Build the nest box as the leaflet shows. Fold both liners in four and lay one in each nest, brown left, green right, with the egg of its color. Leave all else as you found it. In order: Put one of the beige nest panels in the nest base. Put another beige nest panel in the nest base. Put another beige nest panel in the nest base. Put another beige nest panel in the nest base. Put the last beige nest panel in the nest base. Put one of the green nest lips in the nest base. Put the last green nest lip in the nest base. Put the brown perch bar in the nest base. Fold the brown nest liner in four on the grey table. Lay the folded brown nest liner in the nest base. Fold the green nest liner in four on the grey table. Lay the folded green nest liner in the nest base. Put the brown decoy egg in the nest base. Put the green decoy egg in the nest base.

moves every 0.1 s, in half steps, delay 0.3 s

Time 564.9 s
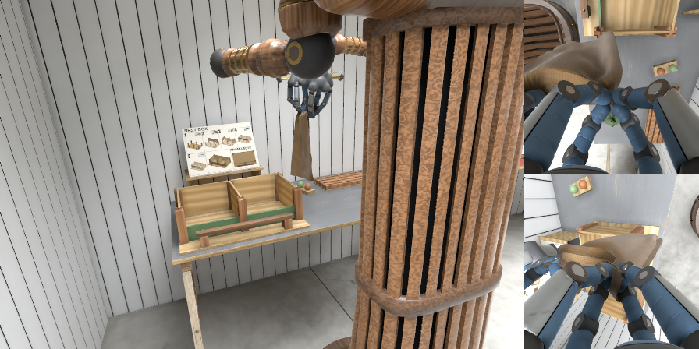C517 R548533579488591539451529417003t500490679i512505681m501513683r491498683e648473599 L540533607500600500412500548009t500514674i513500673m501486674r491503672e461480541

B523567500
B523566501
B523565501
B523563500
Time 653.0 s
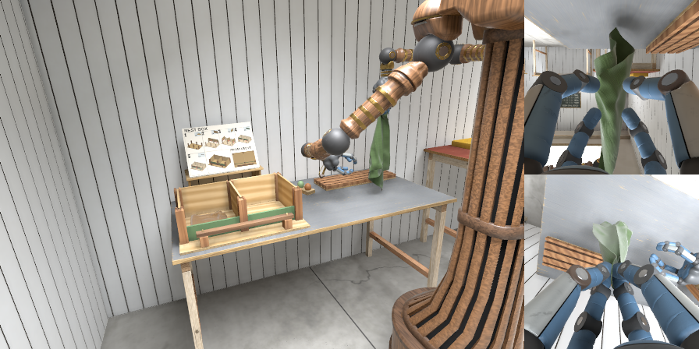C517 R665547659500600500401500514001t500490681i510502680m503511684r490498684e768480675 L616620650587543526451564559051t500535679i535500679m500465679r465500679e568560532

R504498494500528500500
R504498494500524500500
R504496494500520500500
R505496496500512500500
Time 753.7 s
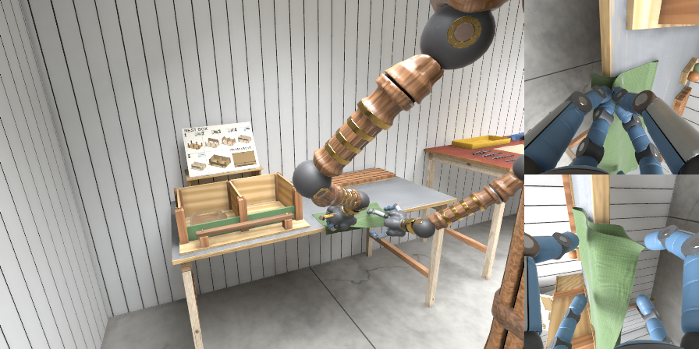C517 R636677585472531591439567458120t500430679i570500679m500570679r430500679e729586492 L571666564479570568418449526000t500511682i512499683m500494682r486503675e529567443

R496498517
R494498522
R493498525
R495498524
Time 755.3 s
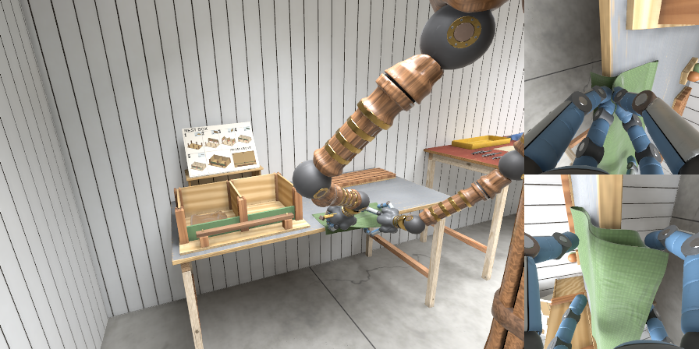C517 R632677595472531591439567458120t500430679i570500679m500570679r430500679e721585497 L571666564479570568418449526000t500511682i512499683m500494682r486503675e529567443

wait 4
Rt500503500i497500500m500497500r503500500
R502496499t500505500i495500500m500495500r505500500
Rt500505500i495500500m500495500
Rt500504500i495500500m500495500r505500500
Rt500509499i487500498m500487498r513500498
Rt500501500i498500500m500498500r502500500
hold
R503496497
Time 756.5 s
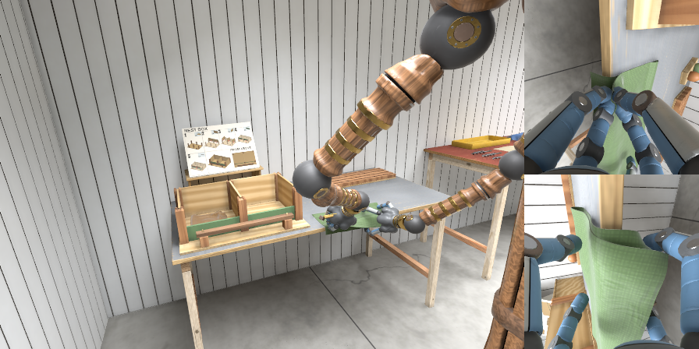C517 R632677595472531591439567458110t500435679i565500679m500565679r435500679e721585497 L571666564479570568418449526000t500511682i512499683m500494682r486503675e529567443

R502492495t500499500
R502490495
R501492493t500503500i497500500m500497500r504500500
R503492492t500505500i495500500m500495500r505500500
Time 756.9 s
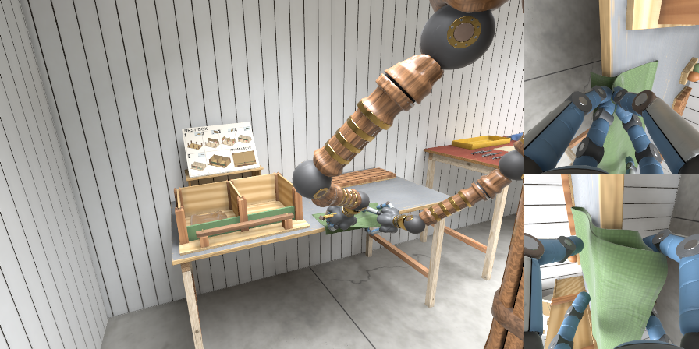C517 R632677595472531591439567458106t500437679i562500679m500562679r438500679e721585497 L571667564479570568418449526000t500511682i512499683m500494682r486503675e529567443

R504492490t500505500
R506494489t500505499i493500499m500492499r507500499
R508496488t500514497i480500495m500480495r521500495
R509496485t500500501i500500501m500501500r499500500
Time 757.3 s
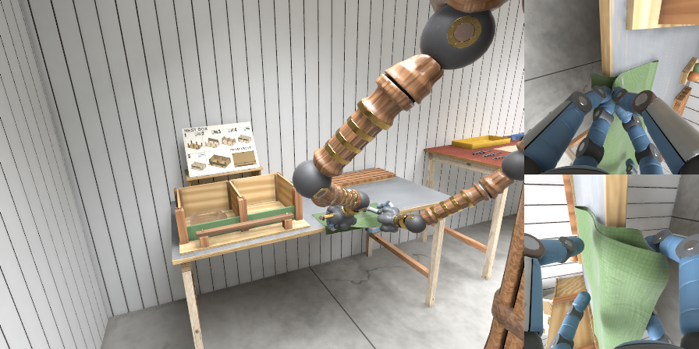C517 R632676594472531591439567458102t500439679i561500679m500561679r440500679e723585496 L571666564479570568418449526000t500511682i512499683m500494682r486503675e529567443

R509496485t500499501i502500501m500501501r499500501
R508496488t500502501i500500502m500500502r500500502
R509496490t500505500i496500501m500497501r504500501
R507496491t500505500m500496500r504500500
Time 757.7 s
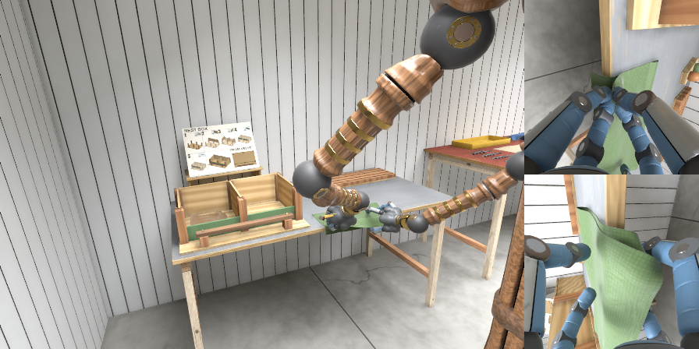C517 R634675591472531591439567458079t500449677i548500677m500548676r453500677e726585495 L571667564479570568418449526000t500511682i512499683m500494682r486503675e529567443

R507496491t500501500i500500501m500500501r501500500
R508494492t500508497i487500496m500487496r513500496
R508494492t500502500i497500499m500498500r502500500
R508494492t500507498i488500496m500489497r510500497
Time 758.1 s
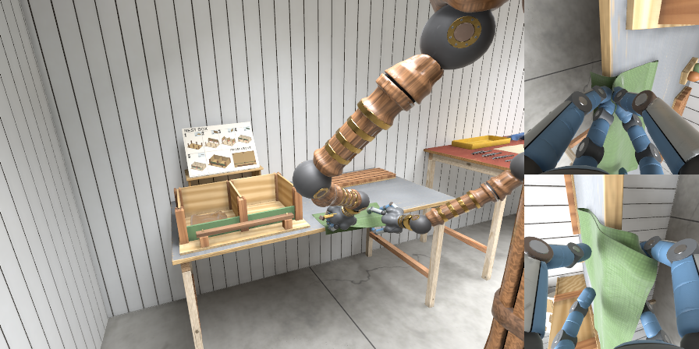C517 R635674589472531591439567458079t500451679i549500679m500550679r451500679e729586494 L571666564479570568418449526000t500511682i512499683m500494682r486503675e529567443

R507496491t500514496i480500493m500481493r519500493
R509496490t500502502i498500502m500498502r502500502
R508496492t500502503i500500504m500499504r501500504
R507496495t500504503i498500504m500498504r502500504
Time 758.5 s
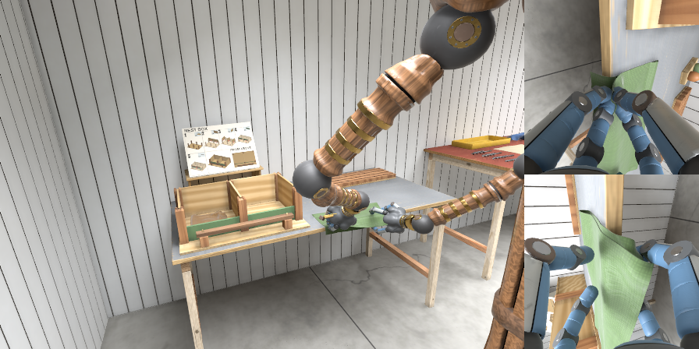C517 R636674588472531591439567458068t500455678i542500677m500543677r458500677e731586493 L571666564479570568418449526000t500511682i512499683m500494682r486503675e529567443

R507496495t500510500i498500501m500497501r502500501
R508496494t500505500i496500500m500495500r505500500
R508496494t500502499i496500499m500496499r504500499
R507496495t500512494i480500491m500479491r520500491
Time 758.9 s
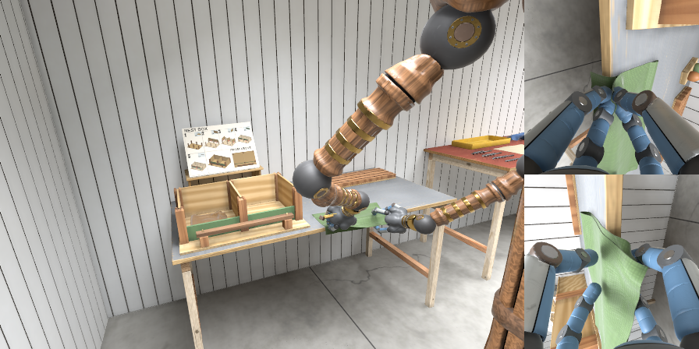C517 R638673586472531591439567458052t500463679i535500679m500535679r466500679e733585492 L571666564479570568418449526000t500511682i512499683m500494682r486503675e530567443

R506498498t500502500i499500500m500499500r501500500
R507498497t500505498i492500496m500492496r508500496
R507496495t500511494i484500491m500484491r516500491
R507496495t500496502i506500503m500506503r494500503
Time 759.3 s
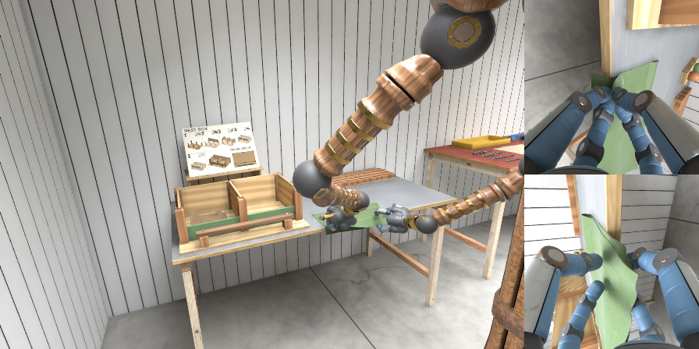C517 R639673585472531591439567458034t500472677i526500676m500526677r475500676e735585492 L571666564479570568418449526000t500511682i512499683m500494682r486503675e530567443

R507496497
R507496497m499517508r483501508
R507498495m500507503r493500503
R505498496i502500501m500502501r498500501
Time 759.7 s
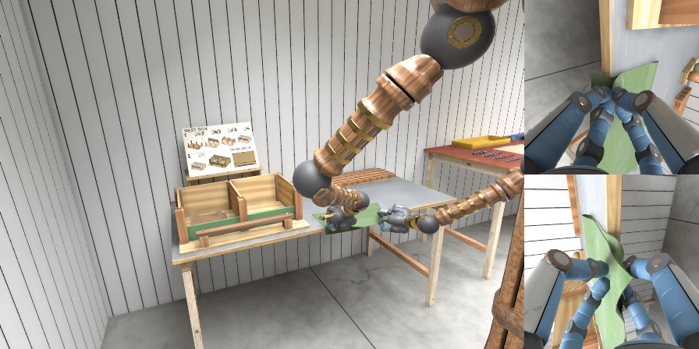C517 R640672585472531591439567458015t500480673i515500671m501515672r485499672e736585492 L571666564479570568418449526000t500511682i512499683m500494682r486503675e530567443

R505496496
hold
hold
hold
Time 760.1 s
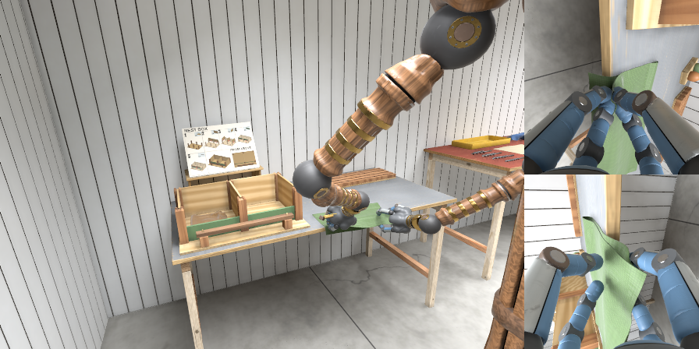C517 R641672584472531591439567458040t500470679i529500678m500530679r470500679e737585492 L571666564479570568418449526000t500511682i512499683m500494682r486503675e530567443

hold
hold
hold
hold
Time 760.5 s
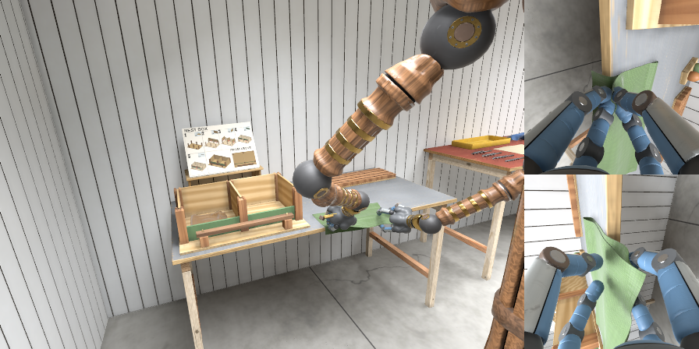C517 R642672584472531591439567458040t500470679i529500679m500530679r470500679e738585492 L571666564479570568418449526000t500511682i512499683m500494682r486503675e530567443

hold
hold
hold
hold
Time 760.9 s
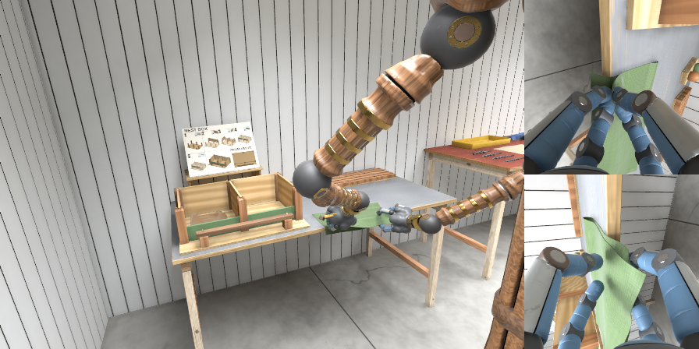C517 R642672584472531591439567458040t500470679i529500679m500530679r470500679e738585492 L571666564479570568418449526000t500511682i512499683m500494682r486503675e529567443

R504498498t500503500i496500500m500495499r505500499
Rt500505500i495500500m500494499r506500499
R504498500i495500500m500494500r505500500
Rt500505500i495500500m500495500r504500500
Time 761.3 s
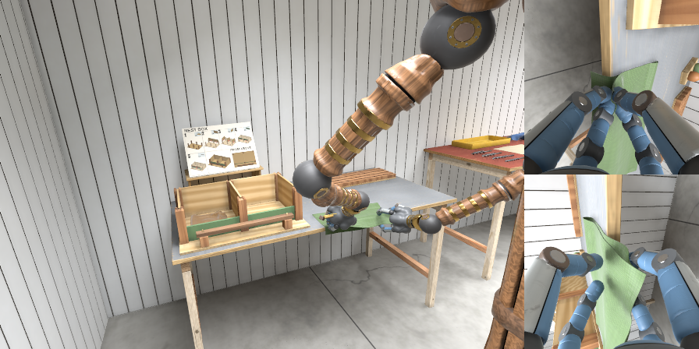C517 R642672584472531591439567458040t500470679i529500679m500530679r470500679e738585492 L571666564479570568418449526000t500511682i512499683m500494682r486503675e529567443

R504500500t500504500i495500500m500495500r504500500
Rt500504500i495500500m500494500r505500500
R504498498t500505500i495500500m500495500r505500500
Rt500505500i494500500m500494500r505500500
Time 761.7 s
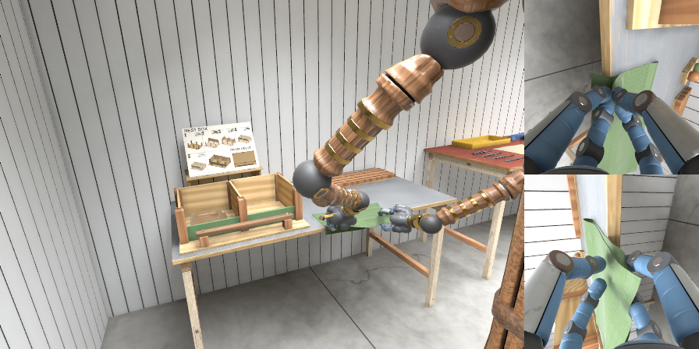C517 R643672584472531591439567458025t500477679i523500679m500522679r477500679e738584492 L571666564479570568418449526000t500511682i512499683m500494682r486503675e529567443

R504498498t500505500i494500500m500494500r505500500
R502498499t500505500i494500500m500494500r505500500
Rt500505500i494500499m500494499r505500500
Rt500505500i493500499m500493499r506500500
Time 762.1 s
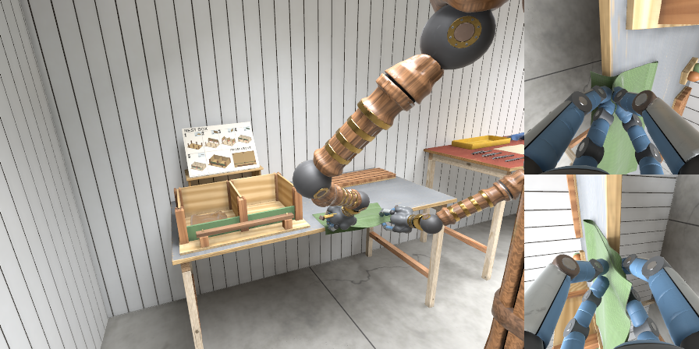C517 R643672584472531591439567458014t500482679i517500679m500517679r482500679e739584492 L571666564479570568418449526000t500511682i512499683m500494682r486503675e530567443

Rt500506499i493500499m500493499r507500499
Rt500507499i492499499m499491500r508501499
Rt500503498i496499497m499490499r510501499
Rt500509495i486498493m499485493r514501493
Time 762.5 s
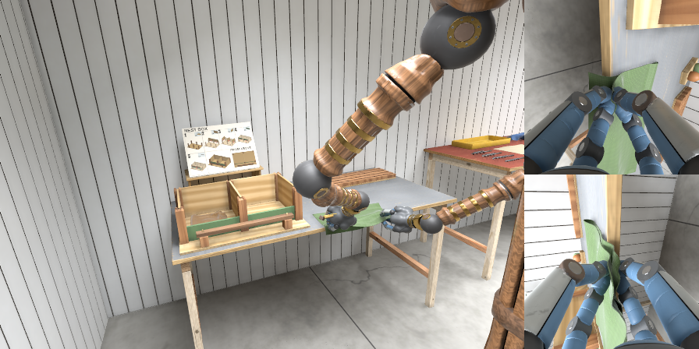C517 R643672584472531591439567458007t500486680i514501681m501513681r485499681e739584492 L571666564479570568418449526000t500511682i512499683m500494682r486503675e529567443

Rt500522487i468498479m499466478r532501478
Rt500532478i454498464m498452462r545502462
Rt500535475i450498458m498448456r548504458
hold
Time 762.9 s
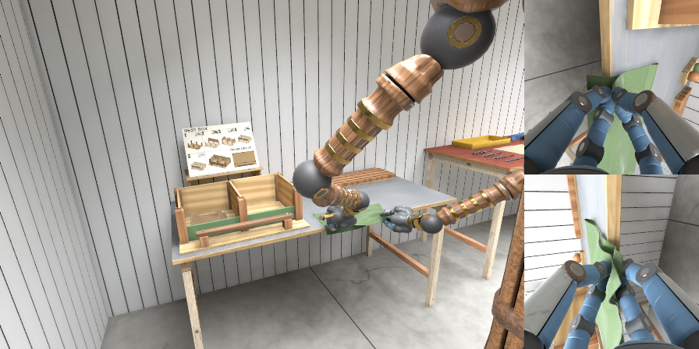C517 R643672584472531591439567458004t500487680i513502681m502511683r487498682e739584492 L571666564479570568418449526000t500511682i512499683m500494682r486503675e529567443

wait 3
Lt500462472i450501459
Lt500472479i460501468m500539470r525497482
Lt500493491i486501487m500512489r507497496
Lt500511497i512501498m500485496r492497503
Lt500515499i515500498m500481497r489498505
Lt500515501i514501498m499479497r488498506
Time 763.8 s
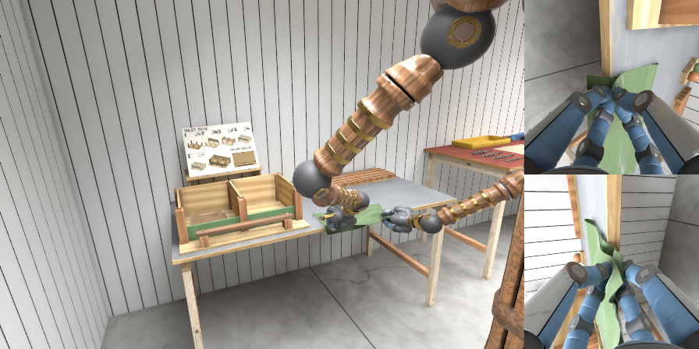C517 R643672584472531591439567458001t500489680i512503681m501510683r489497681e739584492 L571666564479570568418449526000t500511682i512499683m500494682r486503674e529567443

Lt500507500i507500499m500488500r493500503
Lt500501500i501500500m500497501r499500501
Lt500498500r501500499
hold
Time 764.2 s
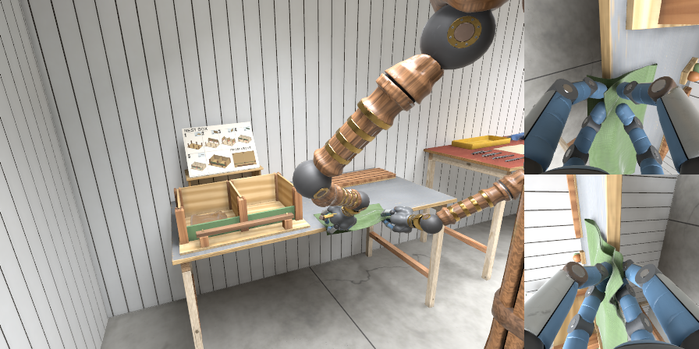C517 R643672584472531591439567458001t500489680i512503681m501510683r489497681e739584492 L571666564479570569418449526028t500525679i524500679m500478678r476500679e530567443

Li499500500
hold
hold
hold
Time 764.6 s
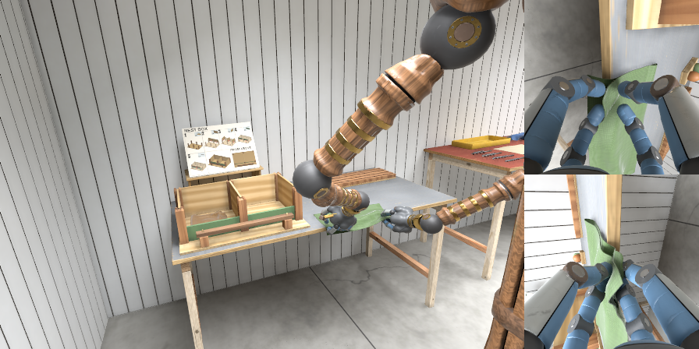C517 R643672584472531591439567458001t500489680i512503681m501510683r489497681e739584492 L571666564479570569418449526031t500525679i526500679m500474679r475500679e530567443

hold
Lt500503500i503500500m500497500r497500500
R501498497498500501500 L503496497t500504500i504500500r496500500
R501496497495502498500 L503490492m500497500
R502494499492502497500 L503486488
R502492499488500497500 L504482483
R502492499485500495500 L505480481t500503500i503500500m500497500r497500500
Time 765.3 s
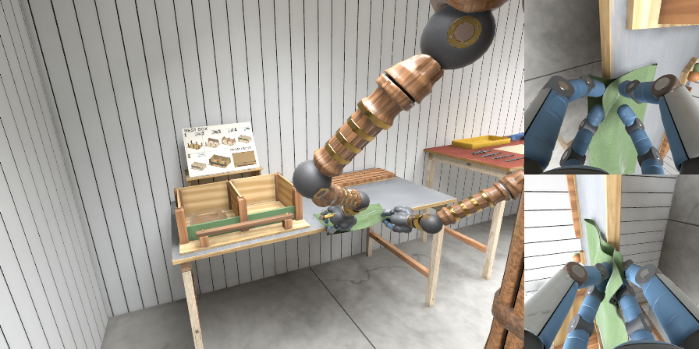C517 R643672584472531591439567458001t500489680i512503681m501510683r489497681e739584492 L571666564479570569418449526035t500527679i527500679m500473679r473500679e529567443

R500490500482500494500 L508476477497500499500t500508500i508500500m500491500r491500500
R500490500481500495500 L509474475492500497500t500510500i510500500m500489500r489500500
R502490499481500495500 L508472473488500497500i508500500
R502488499480500493500 L510470472485502495500t500501500i502500500m500498500r498500500
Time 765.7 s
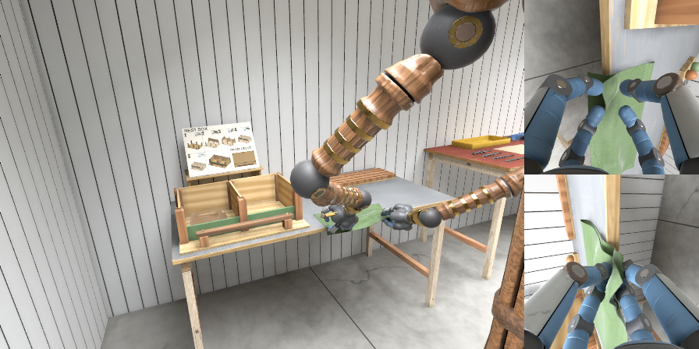C517 R643671584474540588440565453001t500489680i512503681m501510683r489497681e742583493 L572663560479570569418449526039t500529679i529500679m500471679r471500679e527566441

R499490498480500493500 L515470479482500494500t500505500i505500500m500495500r495500500
R500490500480500493500 L520472485481500495500t500507500i507500500m500493500r493500500
R500490500480500493500 L528476495478500494500i507500500
R502490499481500495500 L533478501475500491500
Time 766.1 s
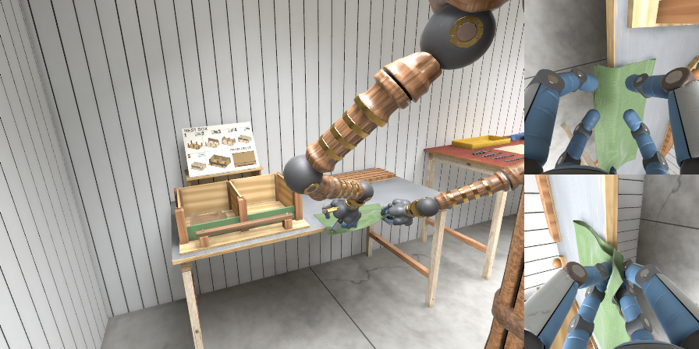C517 R643670584476553581443560444001t500489680i512503681m501510683r489497681e746580497 L574657555481575563417454531058t500539679i538500679m500461679r461500679e522562441

R501492497479500496500 L539478505472500490500
R502490499478500494500 L540478507471500493500
R500490500480500493500 L539480510471500493500
R500492500480500493500 L538480508473500492500
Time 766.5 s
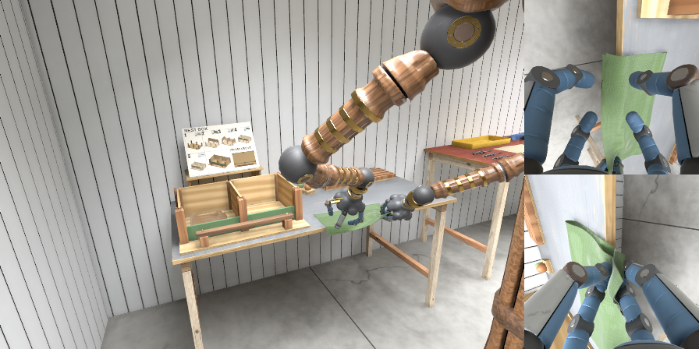C517 R643668584479566572445553435001t500489680i512503681m501510683r489496681e747575504 L580652553485585550415464537071t500545679i545500679m500455679r455500679e520556449

R502492499480500493500 L538480508473500492500
R499490498480498493500 L538480508473500492500
R500490500481500495500 L538480508473500492500
R500492500483500496500 L535482507475500491500
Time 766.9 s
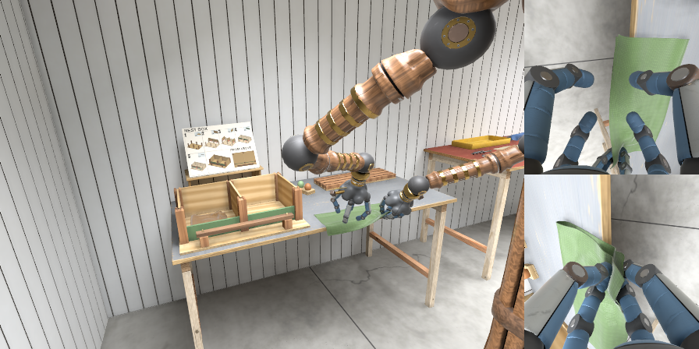C517 R644667584483578560448544427001t500489680i512503681m501510683r489496681e747569513 L589648554491596528413479544072t500546679i546500679m500454679r454500679e526551465

R502494499486500497500 L533484506477500492500
R501494497490500496500 L526486504482500493500
R501496497495500498500 L516490502490500496500
R499496498497500499500 L506494500495500498500
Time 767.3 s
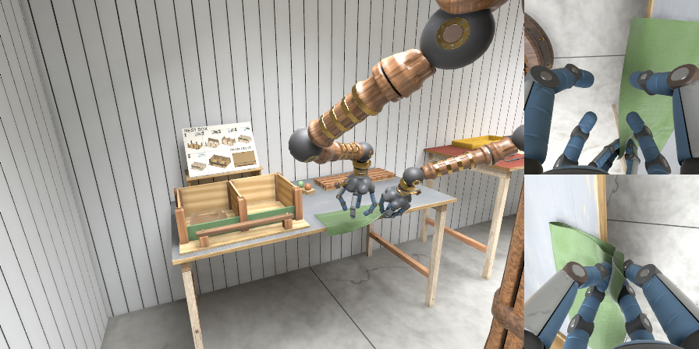C517 R643666583485585550449537422001t500489680i512503681m501510683r489496681e745565518 L597645555497599510412492547072t500546679i546500679m500454679r454500679e531548473

R499498498
hold
hold
hold
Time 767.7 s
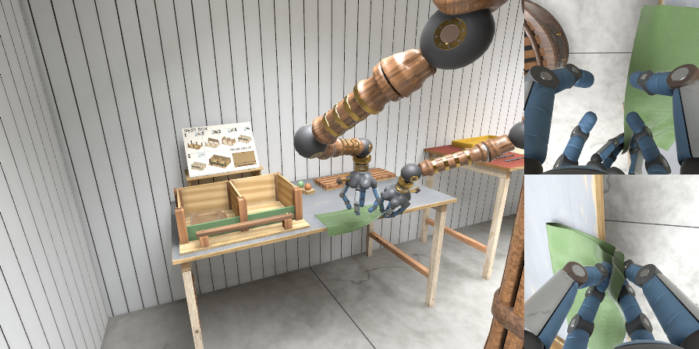C517 R644666583486588545450533420001t500489680i512503681m501510683r489496681e745563521 L601643556500600501412500547072t500546679i546500679m500454679r454500679e535547478

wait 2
L501498497
hold
R501498497
R502498495 B502500500
R502498490 B504500500
R502498490 B505500500
R503500488 L500500500 B506500500
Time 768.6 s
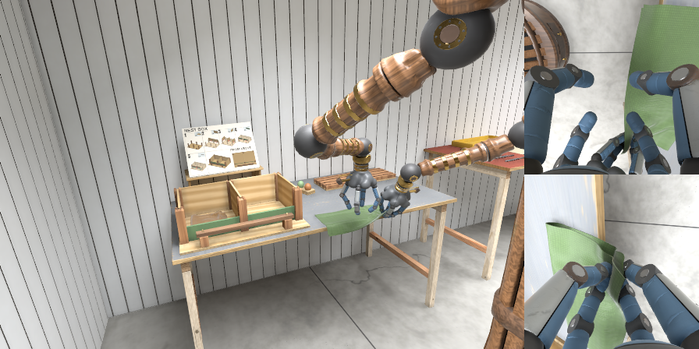C517 R644666583487588545450533420001t500489680i512503681m501510683r489496681e744563521 L601643556500600501412500547072t500546679i546500679m500454679r454500679e535547478

R506498484 B507500500
R507498480 B509500500
R506498478 B510500500
R506500478 B511500500
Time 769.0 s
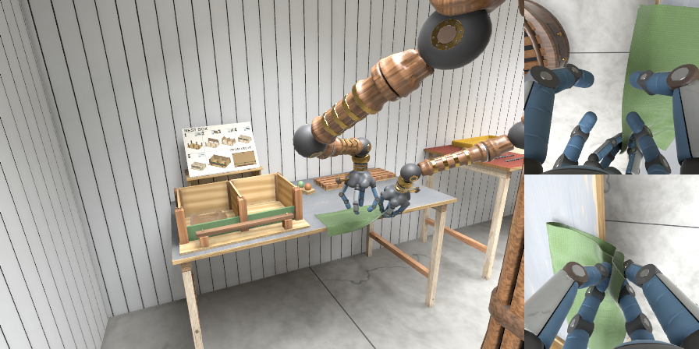C517 R643666583487588545450533420001t500489680i512503681m501510683r489496681e745563522 L600643558500600501412500547072t500546679i546500679m500454679r454500679e534547480

R508500477 B512500500
R506498474 B513500500
R507498471 B513499500
R509498470 B514499500
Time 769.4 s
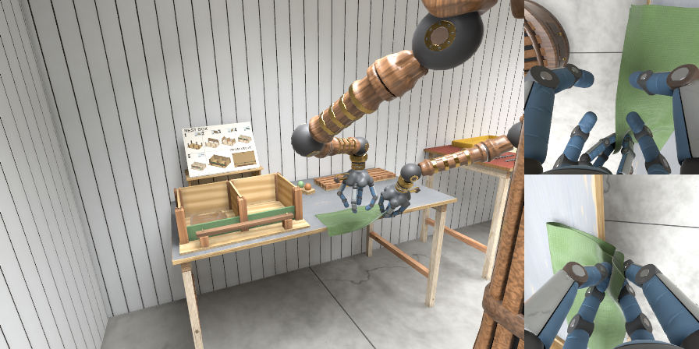C517 R644666583487588545450533420001t500489680i512503681m501510683r489496681e746564524 L599643562500600501412500547072t500546679i546500679m500454679r454500679e533547484

R511500469 B515500500
R508498468 B516500500
R508500468 B516500500
R508500468 B516500501
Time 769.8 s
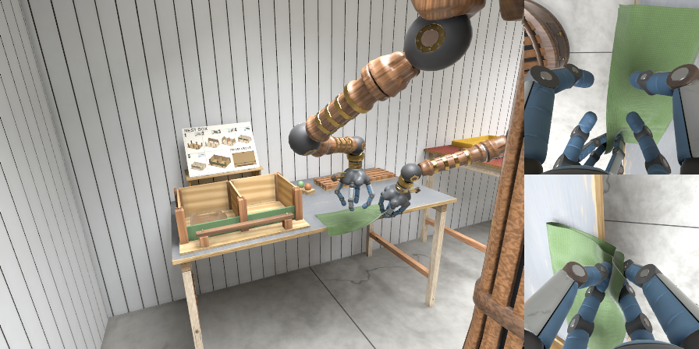C517 R644666583486588545450533420001t500489680i512503681m501510683r489496681e748565528 L597643568500600501412500547072t500546679i546500679m500454679r454500679e531547492

R510500467 B517500501
R509498466e511506485 B517500500
R509498466e511506485 B517500500
R510498467e510504487 B516500500
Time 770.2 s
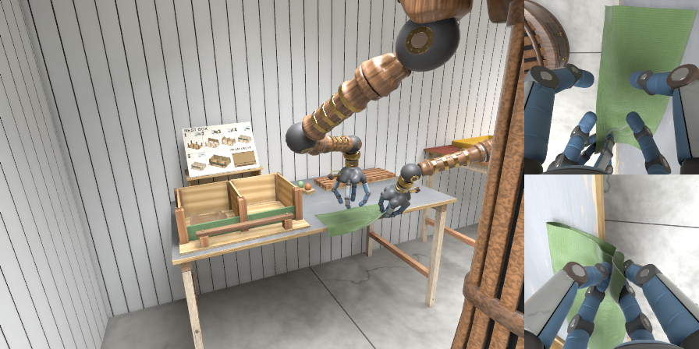C517 R643666583486588545450533420001t500489680i512503681m501510683r489496681e748566531 L595643574500600501412500547072t500546679i546500679m500454679r454500679e529547497

R508498468 B516499500
R509500470 B515499500
R509498470 B515500500
R510498472 B515500500
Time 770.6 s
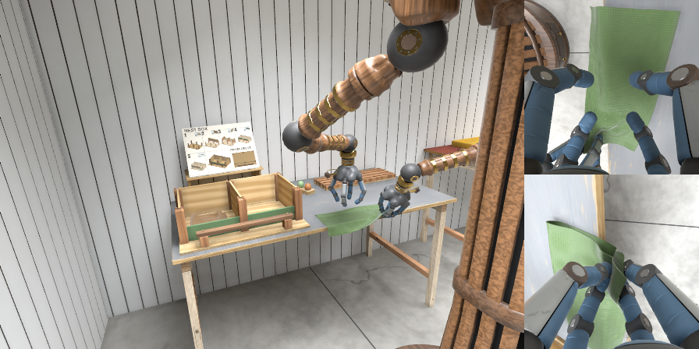C517 R643666583486588545450533420001t500489680i512503681m501510683r489496681e749567535 L593643581500600501412500547072t500546679i546500679m500454679r454500679e527547504

R508498473 B514500500
R506500474 B513500500
R507500475 B512500500
R506498478 B511500500
